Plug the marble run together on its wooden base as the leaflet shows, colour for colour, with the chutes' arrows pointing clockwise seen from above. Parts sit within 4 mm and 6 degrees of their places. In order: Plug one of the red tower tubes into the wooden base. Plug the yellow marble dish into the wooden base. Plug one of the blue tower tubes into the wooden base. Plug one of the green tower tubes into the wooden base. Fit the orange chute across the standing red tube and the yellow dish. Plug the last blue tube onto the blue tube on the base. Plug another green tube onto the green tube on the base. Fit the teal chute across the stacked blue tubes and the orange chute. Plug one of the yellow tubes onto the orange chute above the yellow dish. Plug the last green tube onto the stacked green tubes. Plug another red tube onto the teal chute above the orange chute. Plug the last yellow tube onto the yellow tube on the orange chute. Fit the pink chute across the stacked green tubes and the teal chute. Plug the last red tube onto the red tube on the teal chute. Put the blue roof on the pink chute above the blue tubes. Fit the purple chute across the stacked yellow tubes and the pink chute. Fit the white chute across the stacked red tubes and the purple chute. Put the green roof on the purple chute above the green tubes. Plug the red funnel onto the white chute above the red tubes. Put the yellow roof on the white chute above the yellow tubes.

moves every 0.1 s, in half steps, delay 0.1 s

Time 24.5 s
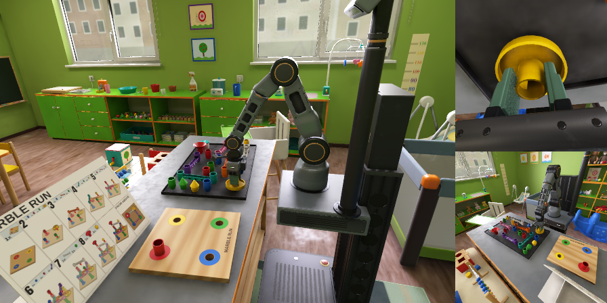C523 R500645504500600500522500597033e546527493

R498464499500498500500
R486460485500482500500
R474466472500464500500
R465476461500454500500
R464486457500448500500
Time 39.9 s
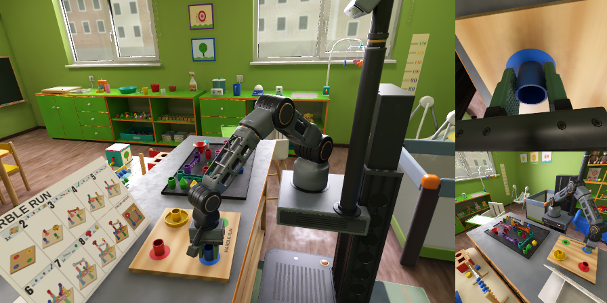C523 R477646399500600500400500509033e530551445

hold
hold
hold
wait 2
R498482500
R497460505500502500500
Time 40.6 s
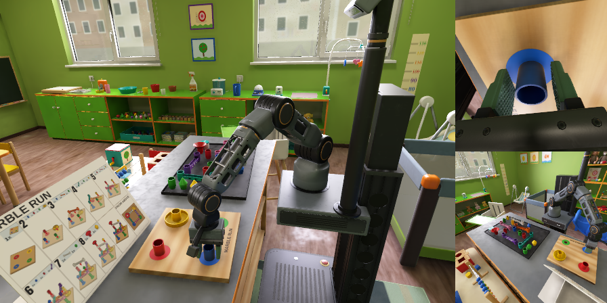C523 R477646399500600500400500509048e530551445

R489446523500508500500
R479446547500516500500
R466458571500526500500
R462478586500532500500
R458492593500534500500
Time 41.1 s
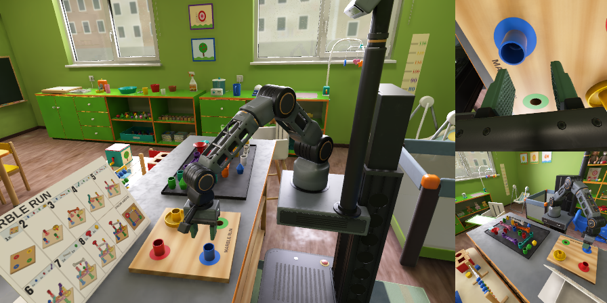C523 R472633409500600500402500521048e532545453

R456500596500534500500
R456504594500534500500
R456506596500534500500
R456506596502534500500
R456506596502532500500
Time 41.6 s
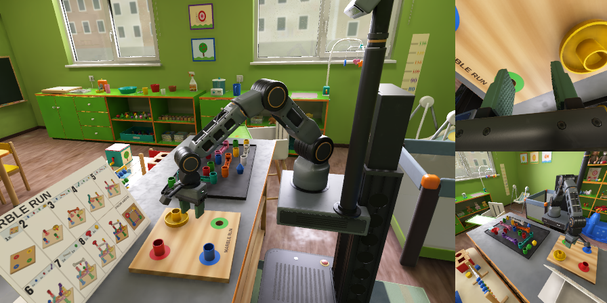C523 R461632434500600499414500551048e528542464

R458506593500532500500
R458506595500534500500
R456506596500534500500
R456506594502534500500
R456506594502534501500
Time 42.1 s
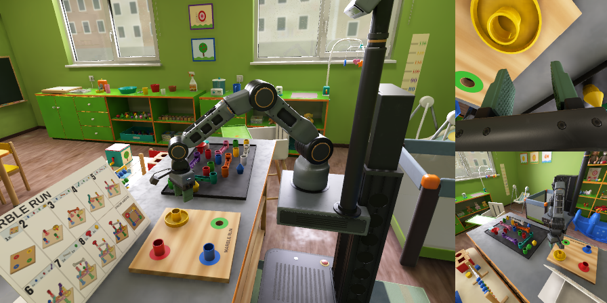C523 R449633461500600499435501576048e521545475

R458506593500532502500
R458506595500532500500
R458506595500534500500
R457508591500534500500
R460506587500532500500
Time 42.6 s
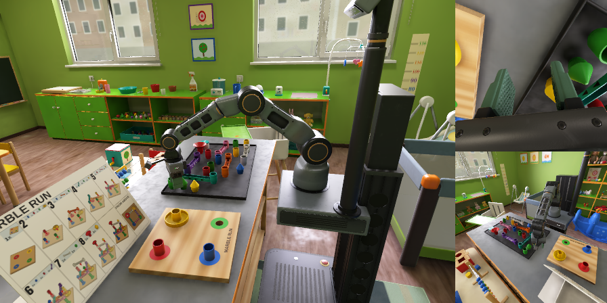C523 R437634487500600500462501593048e514552486

R467506572502526501500
R472504561502520501500
R480504544500510500500
R487504530500504500500
hold
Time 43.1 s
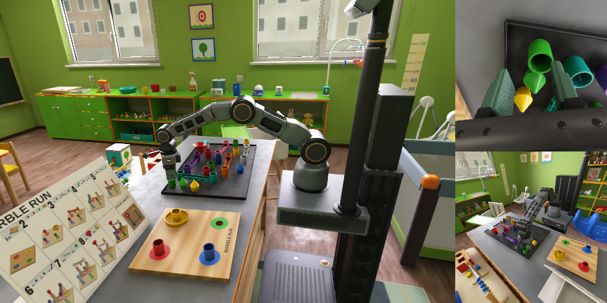C523 R429635504500600500483500599048e508562495

R499502502
hold
hold
R497516503
R495530505
R497542505
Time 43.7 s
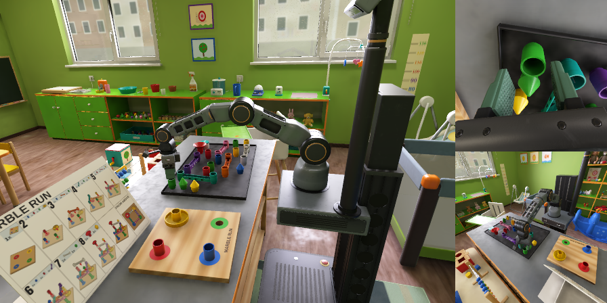C523 R427636507500600500484500599048e507564496

R500546502
R500540500
R500530500
hold
R500506500
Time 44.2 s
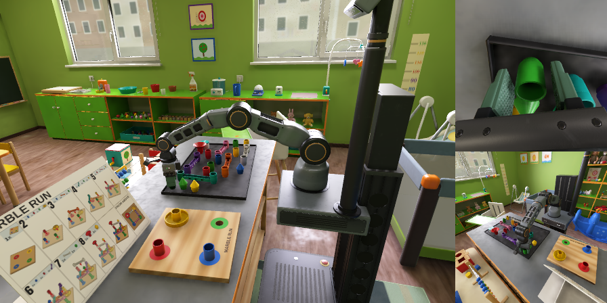C523 R427645508500600500484500599048e505569496

hold
R500502500500500500460
R500502500500500500460
R500502500500500500460
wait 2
R500502500500500500460
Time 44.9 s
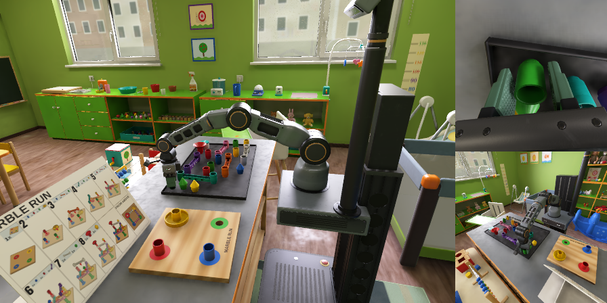C523 R427647508500600500484500599042e505569496

R500502500500500500467
hold
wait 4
R500480500
R501456498
R511436487500498500500
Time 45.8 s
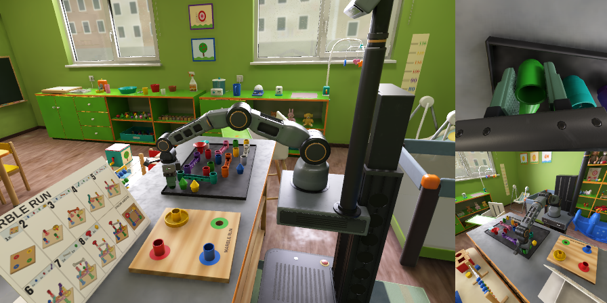C523 R427645508500600500484500599033e505568496

R526428471500496500500
R544444445500494500500
R559474425500492500500
R567496417500490498500
R569506414500490498500
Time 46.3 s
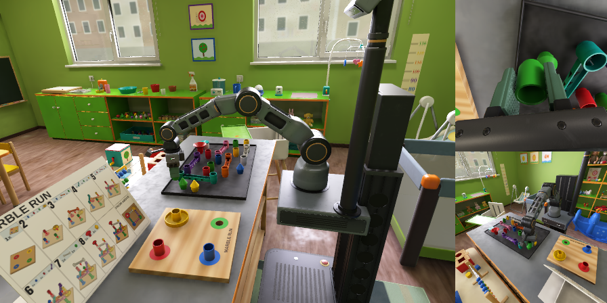C523 R436630497499600500479499598033e515552491

R569514414500490500500
R569516414500490500500
R569518416498490499500
R569518416498490499500
R569518414500490498500
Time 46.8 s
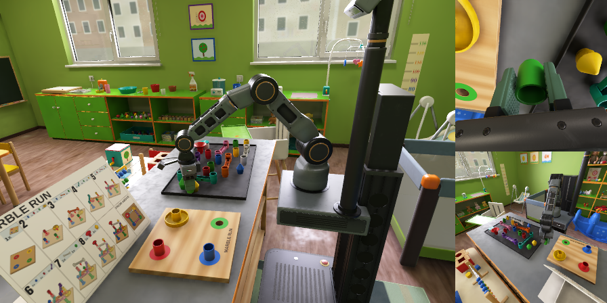C523 R455633473500600500470500595033e526540481

R569516414500490500500
R566518417500492500500
R565518422500492498500
R556514430500492498500
R545512443498494500500
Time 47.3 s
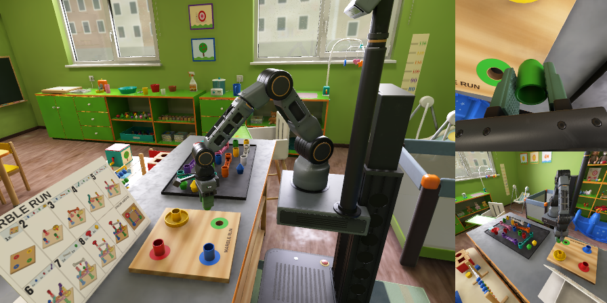C523 R474638450500600501462499592033e534535471

R533510461498496500500
R522508474
R509504487
R503502495
hold
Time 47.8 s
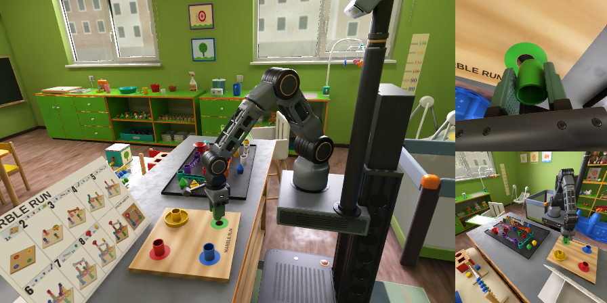C523 R482640440500600500459500591033e538534467

hold
R505510495
R510516491
R506520492
R501518498
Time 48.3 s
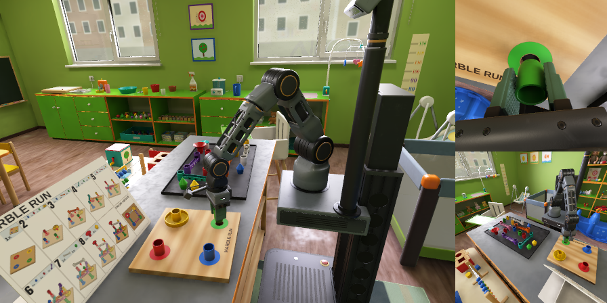C523 R483641439500600500459500591033e538534467

R500514500
R502510501
R500508500
R496508499
R498512499
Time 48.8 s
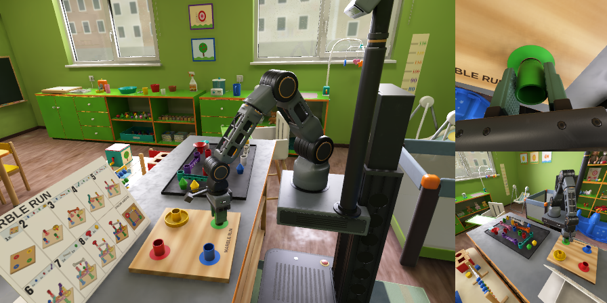C523 R483644439500600500459500591033e536535466

R500516500
hold
R500506502
hold
hold
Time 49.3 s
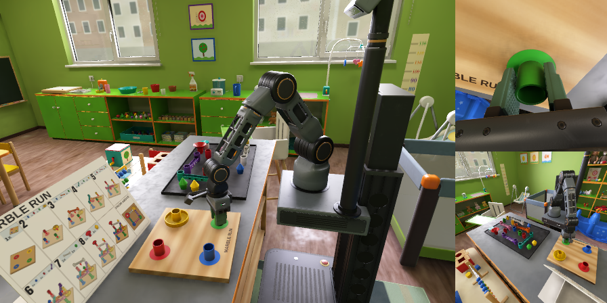C523 R483646439500600500459500591033e535537465

R500502500502500500515
hold
hold
hold
hold
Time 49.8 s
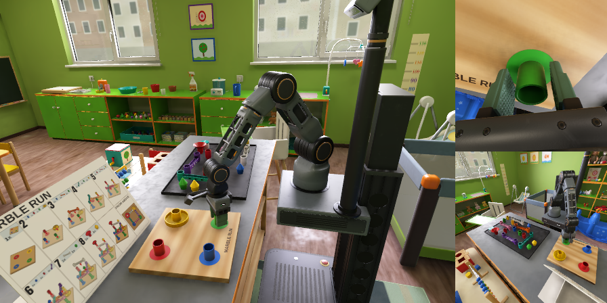C523 R483646439500600500459499591048e535537465

hold
R500480500498500500491
R501458506498498500500
R504446530500492500500
R502446557502484500500
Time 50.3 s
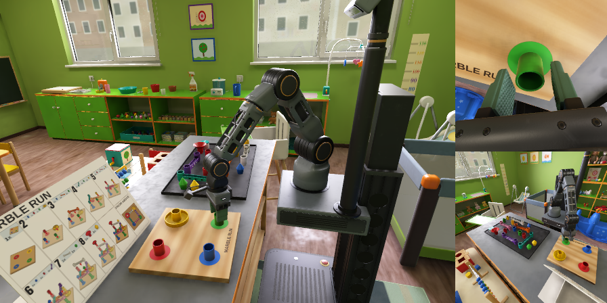C523 R483641439499600500458500591048e538534467

R503460584500478500500
R505480600500472500500
R506494606502470500500
R505502608502470500500
R505504610500470500500
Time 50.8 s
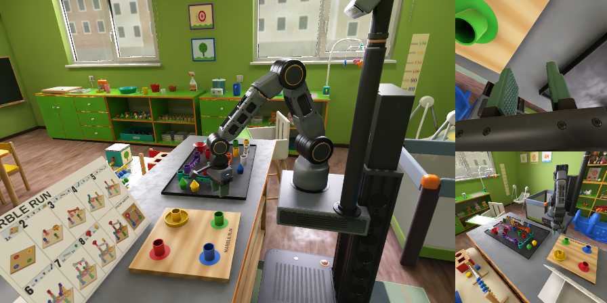C523 R485632465500600500437500578039e546528478

R505506610500470500500
R505508610502470500500
R505508610502470500500
R505508610502470500500
R507508610502470501500
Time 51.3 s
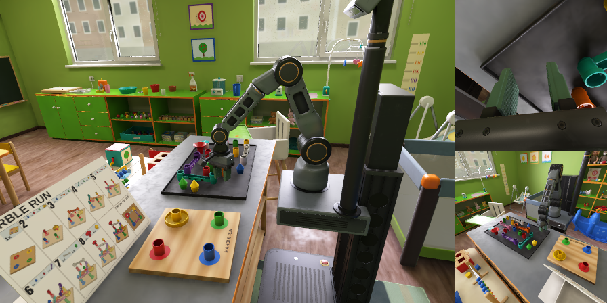C523 R486633494500600499418501557039e547527488

R505508610502470501500
R503508611502470500500
R505508610502470500500
R505508610502470500500
R505508608502472500500
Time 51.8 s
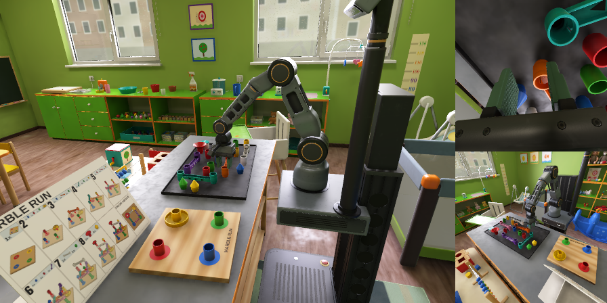C523 R488634524500600499405500532039e545528499

R504508604502472501500
R504506590500476502500
R504506573500480500500
R501506553502488500500
R501506535
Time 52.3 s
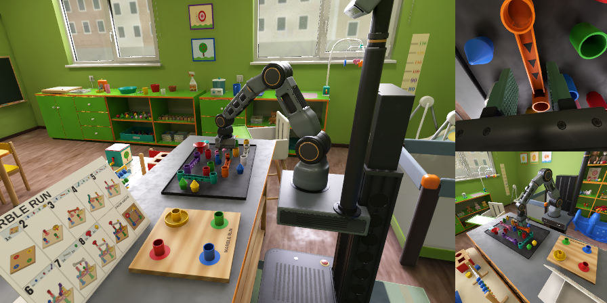C523 R489635548500600499400500510039e543533510

R501504518
hold
hold
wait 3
R501502498
hold
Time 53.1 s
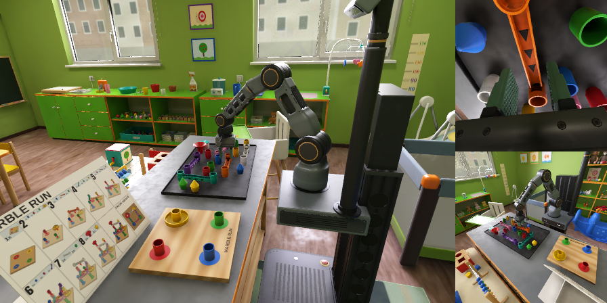C523 R489635551500600500400500509039e542534512

hold
hold
R502512500
R503524497
R501536498
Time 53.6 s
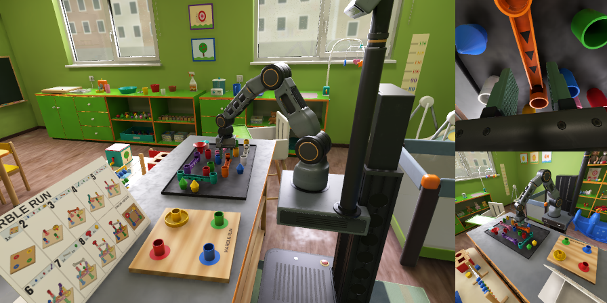C523 R490636551500600500400500509039e542534512

R500544498
R500546498
R502540500
R502530500
R500522500
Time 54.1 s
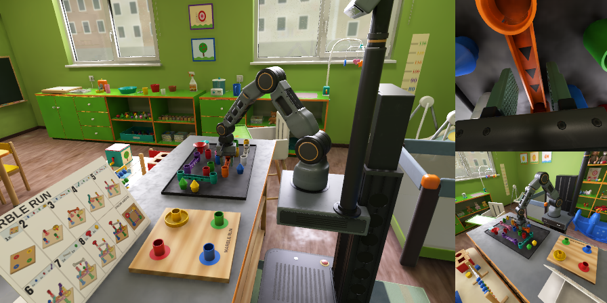C523 R490647550500600500400500509039e537538515

R500512500
R500506500
hold
R500502500500500500461
hold
hold
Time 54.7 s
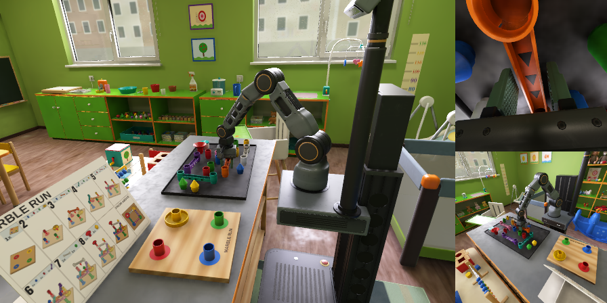C523 R490649550500600500400500509039e536539516

hold
hold
hold
hold
hold
R500482500
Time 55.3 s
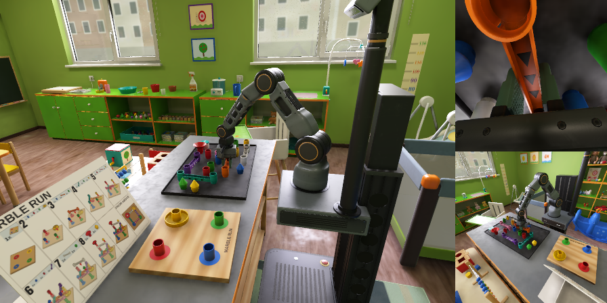C523 R490649550500600500400500509023e536539516

R498456499
R490432486
R480422470
R463434445
R450458424500502500500
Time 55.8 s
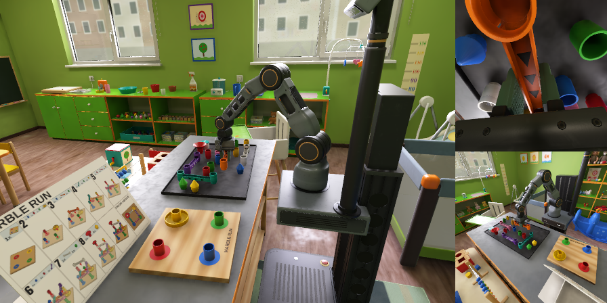C523 R488636547500600500400500509023e541533510

R440476412
R441486408498502499500
R439492406
R439498406498502500500
R439500406
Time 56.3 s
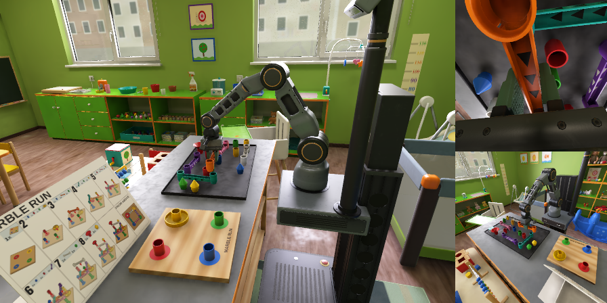C523 R473628524501600500401501511023e538532500

R439498408
R439500408500502500500
R439500406
R439498408
R439498408499502502500
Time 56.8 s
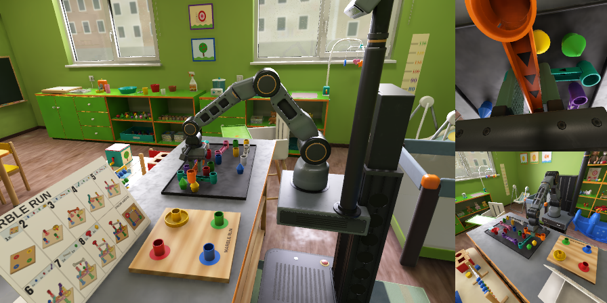C523 R456627498501600501401501513023e529537491

R439500408
R439500406498502500500
R439498408
R442498410
R442498410500502500500
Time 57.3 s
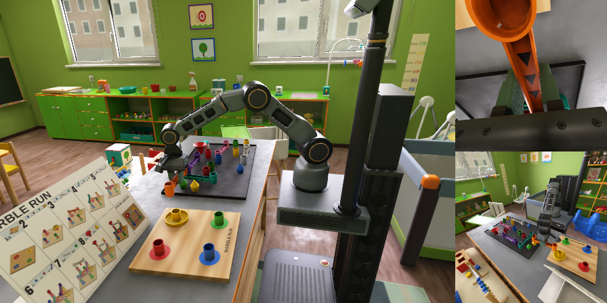C523 R439626473500600500401500514023e518548480

R443500413
R450500424
R459500438
R470500456
R480500472
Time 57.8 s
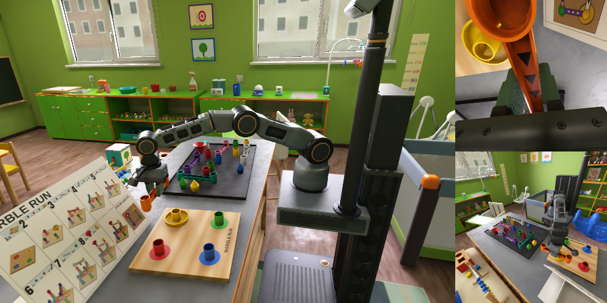C523 R425625451501600500401501515023e507568470

R490500486
hold
R500502500
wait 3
R500502502
hold
hold
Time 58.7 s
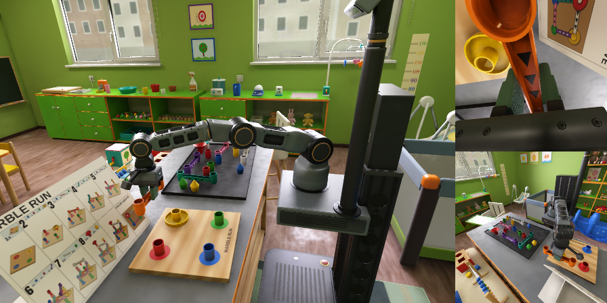C523 R422625447500600500401500515023e504576468

hold
R510506491
R519510479
R528514466
R535518458
R540520455
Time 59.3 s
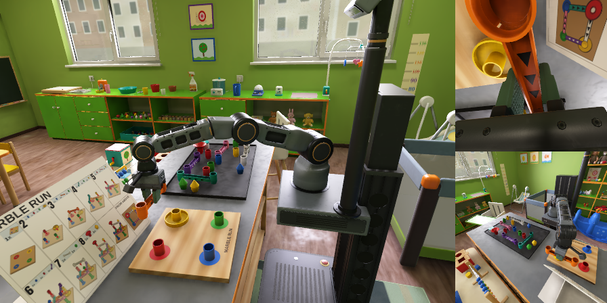C523 R426626443500600500401500515023e507570466

R541520452
R538520455
R535518460
R530516465
R524512471
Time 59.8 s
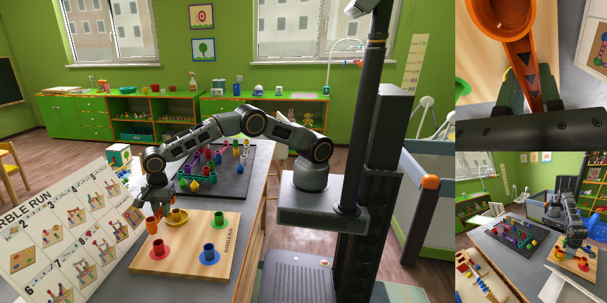C523 R437632430500600500401500515023e512562461

R515510480
R511508487
R507510494
R502512500
R500514500
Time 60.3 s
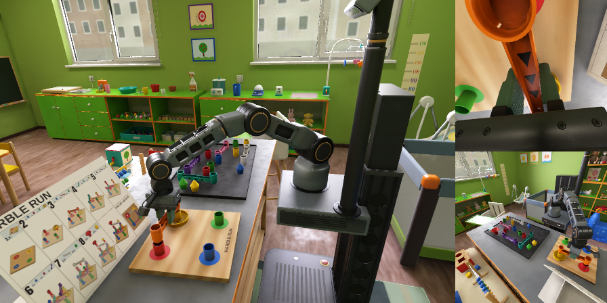C523 R441634425500600500401500515023e514561458

R500516500
R500518500
R500520502
hold
hold
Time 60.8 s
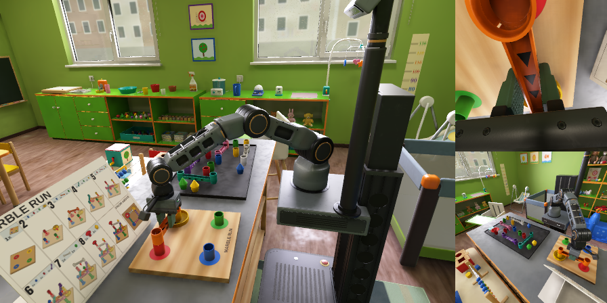C523 R441638425500600500401500515023e514562458

hold
R500504502500500500516
hold
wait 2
R500502500
hold
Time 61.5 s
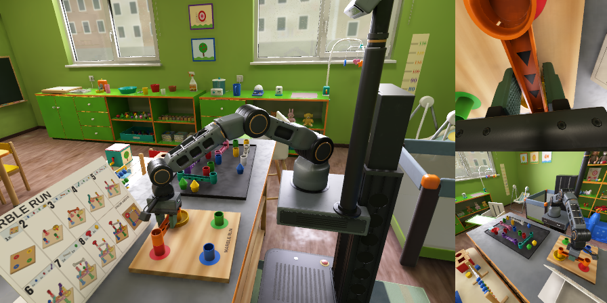C523 R441638425500600500401500515031e514562458

hold
hold
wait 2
R500480500500500500509
R501458504
R504434517
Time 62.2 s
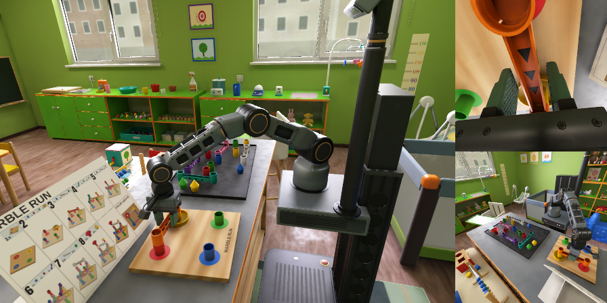C523 R441635425500600500401500515039e514562458

R509426535500502500500
R517444566500506500500
R524472593500508498500
R527492605500508498500
R527502607500506500500
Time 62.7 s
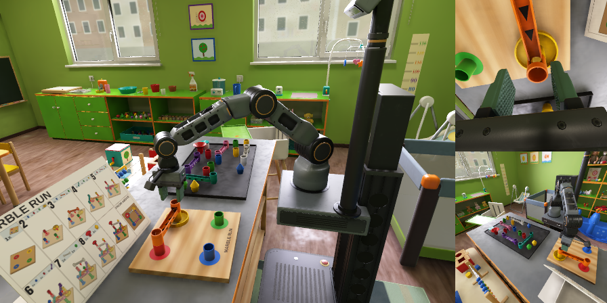C523 R445621442500600499402500520048e520549466

R529508606502506500500
R529512606502508500500
R527514607500508500500
R527516607500508500500
R527516607502508500500
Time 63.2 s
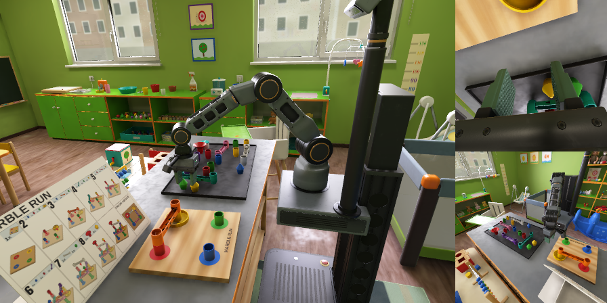C523 R453624471500600499403500526048e527539479

R527514605502506500500
R529514604502506500500
R529514606500508500500
R527514607500508500500
R527514607502508500500
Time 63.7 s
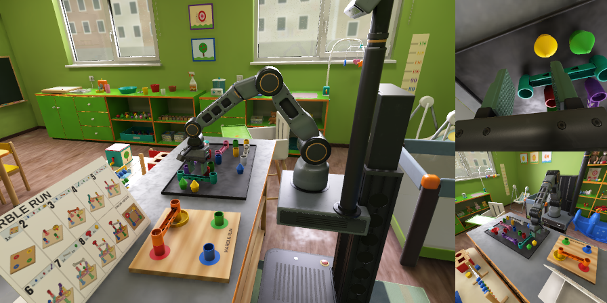C523 R461627500500600499406500533048e532535491

R529516604502508500500
R527514605500506500500
R527516607500506500500
R527516607502508500500
R527514605502508500500
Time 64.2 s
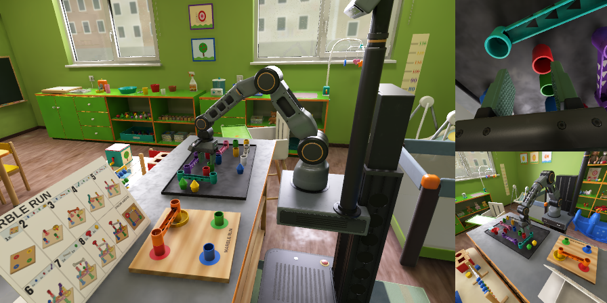C523 R468631529500600499408500539048e533536502

R529514604502508500500
R528514602502508500500
R527514598500506500500
R522512585500506502500
R518512570
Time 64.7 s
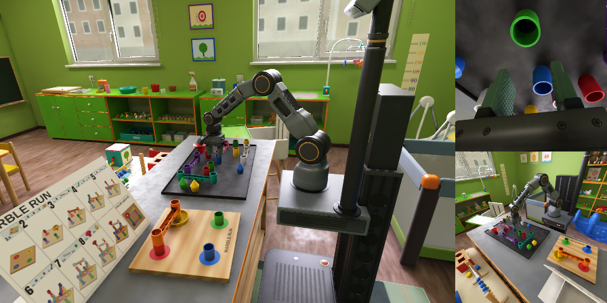C523 R476634557500600499411500545048e534540515

R513510550502502500500
R509506535
R504504517
hold
hold
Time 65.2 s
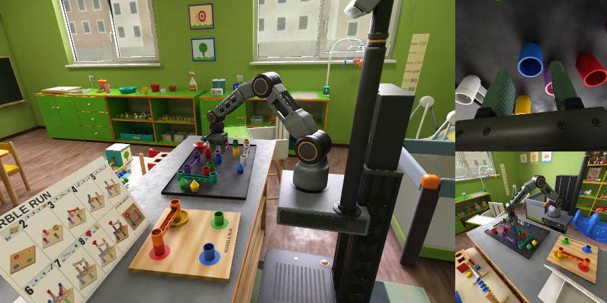C523 R478635567500600500412500547048e534544521

hold
hold
R500500498
hold
R500502498
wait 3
R500516500
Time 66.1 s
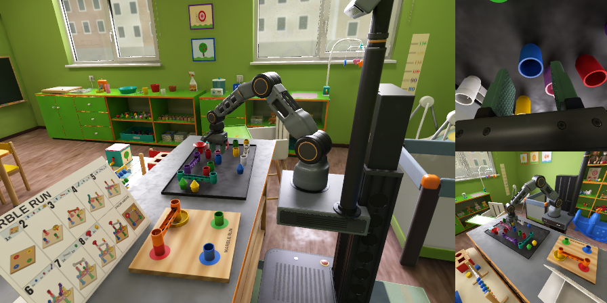C523 R478635567500600500412500547048e534543521

R501530498
R501542498
R502546500
R500542500
R500530500
